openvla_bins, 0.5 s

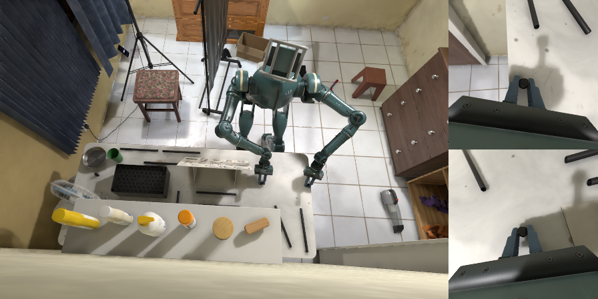R 240 211 1611, -5 89 46, -100 -6 0, 18. L 534 229 1612, -22 86 47, -95 -30 10, 18. Base. Camera 1582, 2 -39 -92

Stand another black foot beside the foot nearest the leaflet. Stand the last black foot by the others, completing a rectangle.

128 128 128 128 128 128 97 128 128 128 128 128 128 97 128 128 128
